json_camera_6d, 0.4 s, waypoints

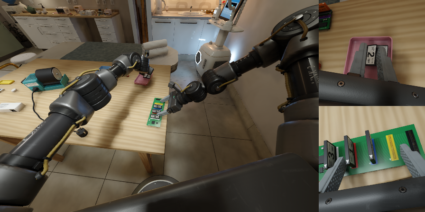R 9 7 592, -73 33 60, 19 -74 64, 92. L -93 -255 760, -1 -19 98, 89 45 9, 18. Base. Camera 1334, 0 -65 -76
{"right": {"position": [0.009, 0.007, 0.592], "rotation": [-0.660, -0.579, -0.479, 0.186, -0.743, 0.642], "gripper": 0.092}, "left": {"position": [-0.093, -0.255, 0.760], "rotation": [0.463, -0.870, -0.168, 0.886, 0.454, 0.094], "gripper": 0.018}, "base": [0.000, 0.000, 0.000]}

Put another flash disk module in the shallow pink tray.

{"right": {"position": [0.011, 0.016, 0.603], "rotation": [-0.685, -0.568, -0.457, 0.187, -0.743, 0.643], "gripper": 0.092}, "left": {"position": [-0.073, -0.185, 0.695], "rotation": [0.635, -0.721, -0.277, 0.671, 0.693, -0.264], "gripper": 0.018}, "base": [0.000, 0.000, 0.000]}
